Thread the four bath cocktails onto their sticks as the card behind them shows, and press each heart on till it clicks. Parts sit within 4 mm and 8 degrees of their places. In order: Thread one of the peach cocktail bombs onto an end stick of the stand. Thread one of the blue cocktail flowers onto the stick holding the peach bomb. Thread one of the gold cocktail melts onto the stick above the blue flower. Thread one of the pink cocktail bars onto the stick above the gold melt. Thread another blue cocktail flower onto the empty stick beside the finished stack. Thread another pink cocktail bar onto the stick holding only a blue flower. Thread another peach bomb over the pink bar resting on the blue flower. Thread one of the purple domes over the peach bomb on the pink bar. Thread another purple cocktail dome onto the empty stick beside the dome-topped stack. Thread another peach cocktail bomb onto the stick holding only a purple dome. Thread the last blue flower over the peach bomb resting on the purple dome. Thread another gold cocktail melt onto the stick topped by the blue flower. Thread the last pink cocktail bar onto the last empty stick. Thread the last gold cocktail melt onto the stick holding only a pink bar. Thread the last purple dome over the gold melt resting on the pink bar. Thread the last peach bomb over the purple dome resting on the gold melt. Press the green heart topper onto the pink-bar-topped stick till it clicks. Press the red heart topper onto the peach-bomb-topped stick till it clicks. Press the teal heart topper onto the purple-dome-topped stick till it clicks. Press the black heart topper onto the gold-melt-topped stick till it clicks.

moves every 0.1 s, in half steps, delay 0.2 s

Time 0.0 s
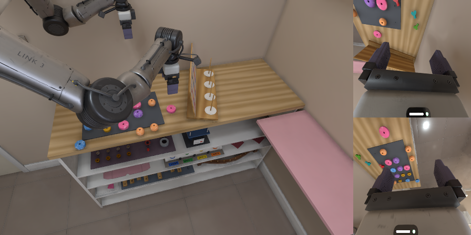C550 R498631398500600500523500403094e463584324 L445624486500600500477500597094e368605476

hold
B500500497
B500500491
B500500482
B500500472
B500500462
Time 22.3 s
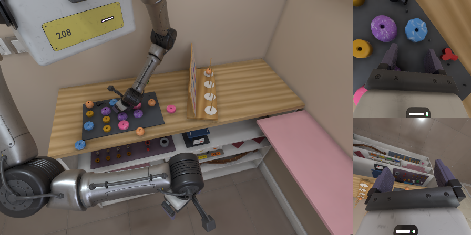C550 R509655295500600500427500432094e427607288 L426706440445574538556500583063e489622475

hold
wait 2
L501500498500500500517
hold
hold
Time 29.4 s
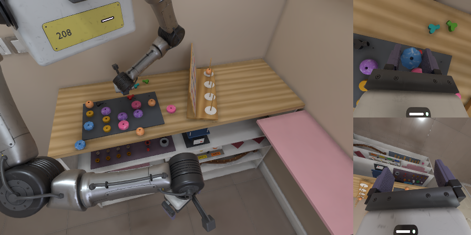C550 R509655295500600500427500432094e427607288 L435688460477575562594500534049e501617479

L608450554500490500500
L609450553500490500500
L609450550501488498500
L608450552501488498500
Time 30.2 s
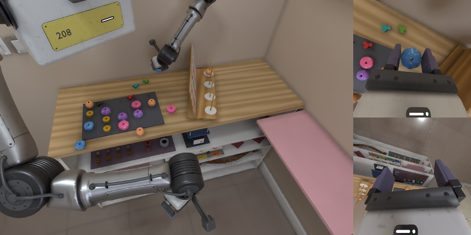C550 R509655295500600500427500432094e427607288 L482666482467575558587500550049e539572493

L609452553500490500500
L612460552502488501500
L614472553500488500500
L616488553500488500500
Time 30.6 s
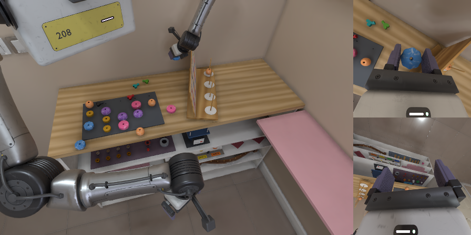C550 R509655295500600500427500432094e427607288 L505656493462575555582500557049e549547491

L615502555500488500500
L612526552500488500500
L606546551501490498500
L598558545500490500500
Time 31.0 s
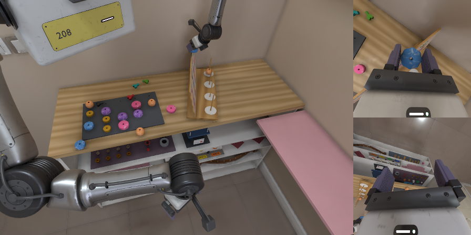C550 R509655295500600500427500432094e427607288 L530652504457574551577500564049e551537488

L587560540500490500500
L563556531
L536550518501498498500
L514532507
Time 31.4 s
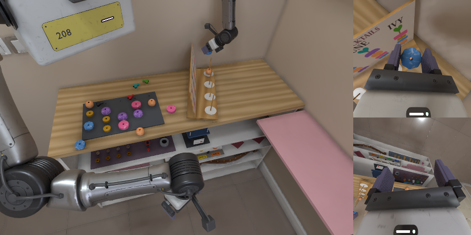C550 R509655295500600500427500432094e427607288 L551663514453575547571500570049e549551490

hold
L499500502502500501500
hold
hold
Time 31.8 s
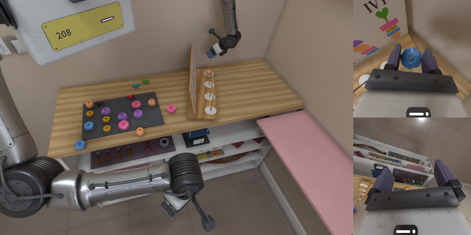C550 R509655295500600500427500432094e427607288 L557670517453575547570499571049e547560490

L498510499
L498518499
L497524498
L498526499
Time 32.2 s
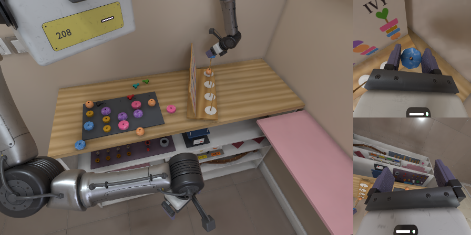C550 R509655295500600500427500432094e427607288 L557670517452574547570500571049e547561490

L501546498
L498570499
L498580499
L500576500
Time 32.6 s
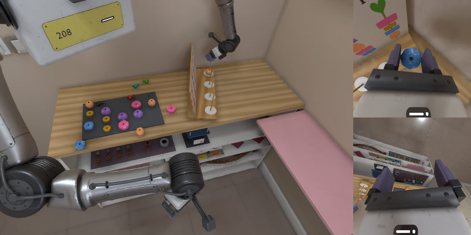C550 R509655295500600500427500432094e427607288 L557677517452574547570500571049e545568489

L498556499
L498532499500500500513
hold
L499504497
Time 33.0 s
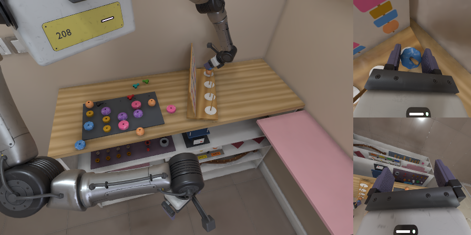C550 R509655295500600500427500432094e427607288 L556692517452574547570499572049e540586484

hold
hold
hold
hold
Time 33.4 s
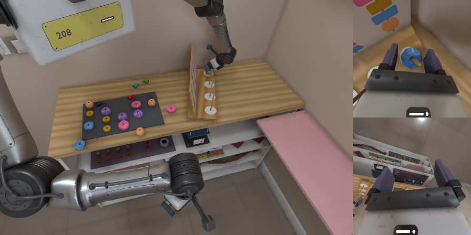C550 R509655295500600500427500432094e427607288 L556693516452574547570500572062e539588483

hold
L505472496e517462511
L510440492e530424523
L518406488
L512392479
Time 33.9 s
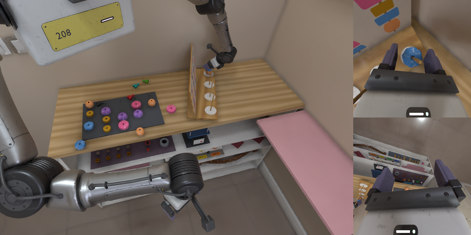C550 R508655294500600500427500432094e427607288 L556690516452574547570500571062e540586484

L483394462
L448408448499500502489
L422424437
L410434434
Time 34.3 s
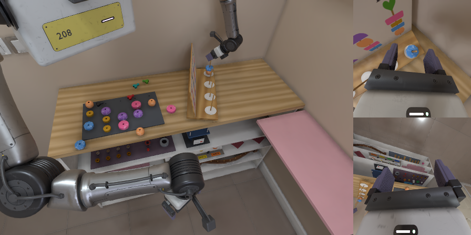C550 R509655295500600500427500432094e427607288 L556669510453574547570499571062e547561489

L405438430
L405442430
L400458427
L397476425
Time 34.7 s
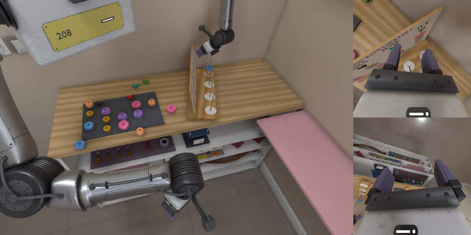C550 R509655295500600500427500432094e427607288 L537655496453574547570500571051e550542489

L393492422
L394502421
L396514422
L399526424
